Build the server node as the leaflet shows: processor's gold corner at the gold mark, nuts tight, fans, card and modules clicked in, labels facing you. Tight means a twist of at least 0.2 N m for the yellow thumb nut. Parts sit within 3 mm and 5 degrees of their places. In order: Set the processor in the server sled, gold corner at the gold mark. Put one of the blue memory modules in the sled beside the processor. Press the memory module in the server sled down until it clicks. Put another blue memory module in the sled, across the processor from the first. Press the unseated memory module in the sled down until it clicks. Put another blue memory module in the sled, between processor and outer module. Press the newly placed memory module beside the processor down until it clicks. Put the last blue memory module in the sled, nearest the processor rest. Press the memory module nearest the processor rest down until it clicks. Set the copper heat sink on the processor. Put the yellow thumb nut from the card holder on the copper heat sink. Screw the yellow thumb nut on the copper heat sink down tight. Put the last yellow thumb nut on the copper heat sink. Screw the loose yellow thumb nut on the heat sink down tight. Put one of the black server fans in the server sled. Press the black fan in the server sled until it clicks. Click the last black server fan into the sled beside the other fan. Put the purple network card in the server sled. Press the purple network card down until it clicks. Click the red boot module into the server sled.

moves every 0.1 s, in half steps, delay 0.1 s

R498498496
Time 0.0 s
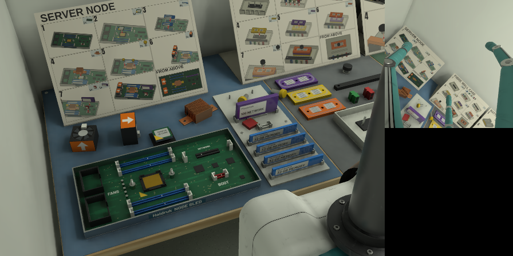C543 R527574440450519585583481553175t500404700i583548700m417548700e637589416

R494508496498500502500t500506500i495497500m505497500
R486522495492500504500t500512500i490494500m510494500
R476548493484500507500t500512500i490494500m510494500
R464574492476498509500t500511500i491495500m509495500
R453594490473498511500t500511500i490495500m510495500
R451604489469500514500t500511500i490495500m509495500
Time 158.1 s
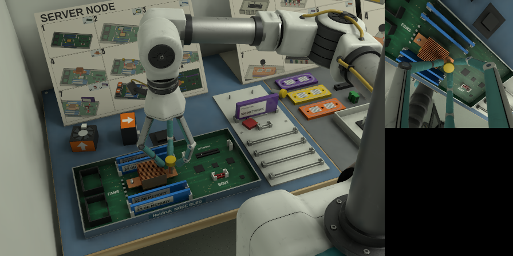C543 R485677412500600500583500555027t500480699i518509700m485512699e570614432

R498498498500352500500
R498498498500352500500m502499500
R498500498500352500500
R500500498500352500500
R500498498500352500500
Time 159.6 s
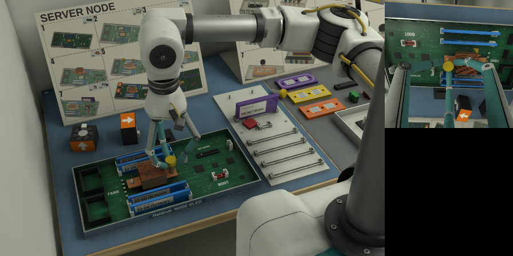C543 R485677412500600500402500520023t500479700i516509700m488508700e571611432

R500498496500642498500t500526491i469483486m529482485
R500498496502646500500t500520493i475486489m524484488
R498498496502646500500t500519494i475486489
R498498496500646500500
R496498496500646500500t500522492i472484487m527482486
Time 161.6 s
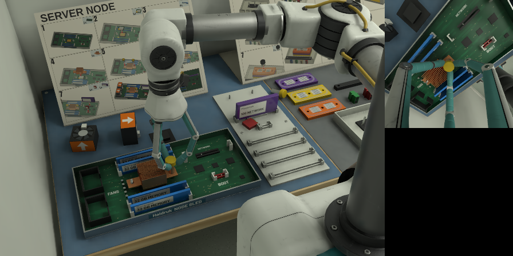C543 R485677411500600499548500412019t500483698i513509699m489510699e571608432

hold
Rt500524491m532475482
hold
Ri463482483m530473482
hold
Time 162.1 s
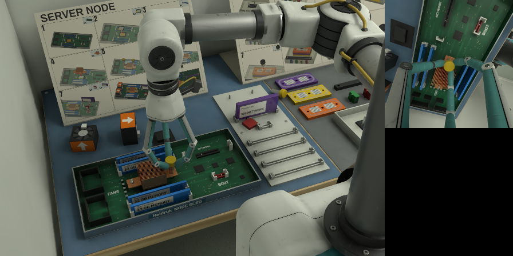C543 R485677411500600500516500401019t500484698i516508699m491511699e571608432

R500496504500510502500
R500496504500526502500i462483482m529473482
R500496504502550500500
R500496502502576500500
R500496502502596500500
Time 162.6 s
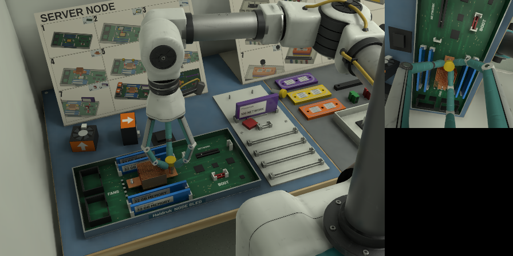C543 R485677411500600499500499400019t500484698i515508699m491511699e571608432

R500496502502608500500i462484482m529471482
R500496502502594500500
Ri460487482m526470482
R502496500500530500500i458489482
Ri457491482m523468483
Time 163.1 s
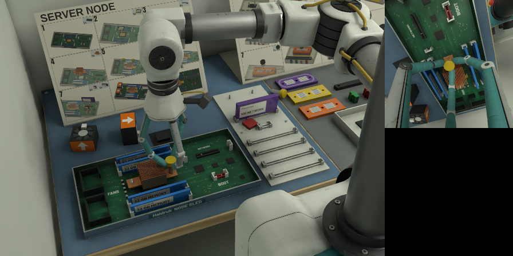C543 R484677412500600500445500417019t500483698i517505699m494512699e571608432

Ri457492481m523466482
hold
R500496500502504500500i456492481m522465482
R500496500502516500500
R500496500502534500500i456493481m521463482
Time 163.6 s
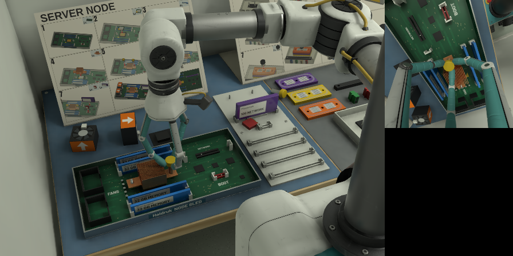C543 R484677412499600500442500419019t500483698i516506699m494512699e571608432

R500496500500560500500
R500498500500576500500t501525491i456494481m520462482
R500498500500564500500
Rt501525491i455496481m519460482
R500496500
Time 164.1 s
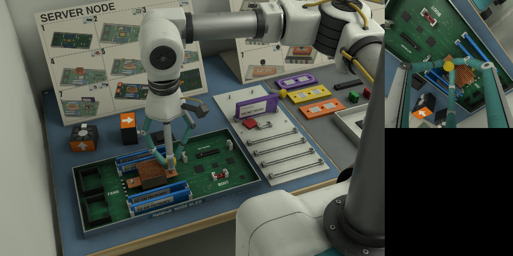C543 R485677412499600500418500443019t500483698i516505699m495513699e571607432

Rt501525490i455497481m518458481
Rt501525491i457498482
Rt501525491i457499482
R500490504t501513496i479495493m511478492
R505478510500504500500t500500499i500499500m500500501
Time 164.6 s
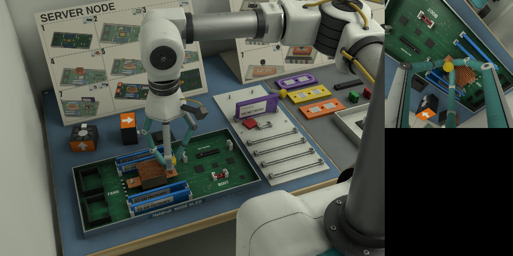C543 R484677411499600500414499449018t500482699i503514697m494512699e571607432

R525468521500510498500t500499500i517498505m502505500
R552464541500522498500t500496501i519501506m502511501
R582468568500532496500t500499500i512496503m503504499
R597474591500538498500t500497500i509496501m495502500
R601482601498542496500t500493501i510500500m488502500
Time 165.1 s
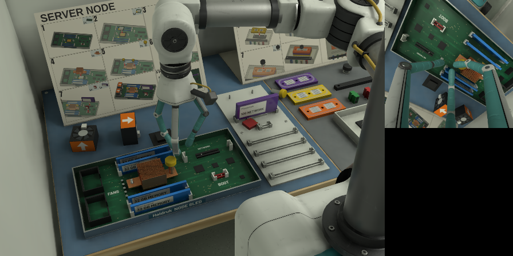C543 R493671420500600500408500460019t500482698i511511699m493512699e578605433

R604486603498544498500t500493501m487501500e602492497
R604490603500544496500t500497501m492500500e600492493
R606492605500544496500m497499500
R606494603500544496500m499499500
R606496605500544496500
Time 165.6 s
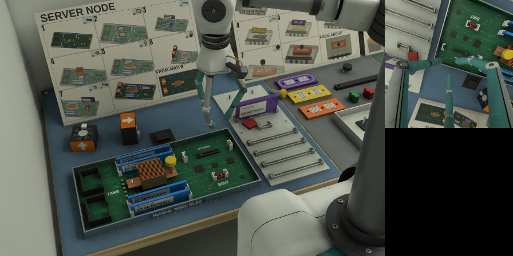C543 R514670441502600499401502490035t500476699i521512699m480513699e599603432

R606498605502546496500
R604502605502546496500i500501500m499500500
R604504605502546496500
R606508605502544496500
R606510605502544496500
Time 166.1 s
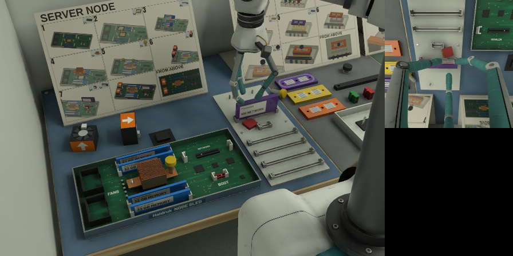C543 R535670463503600498402504521036t500476699i521512699m479512699e613604430

R606512603502544496500
R601516601502544496500
R599522595502542496500
R582528578502534496500
R555534553502522496500
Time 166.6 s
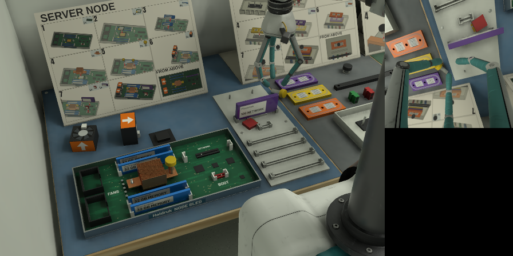C543 R556674484505600496413506549036t500476699i521512699m479512699e620606428

R530530528502512498500
hold
hold
hold
R498498496
hold
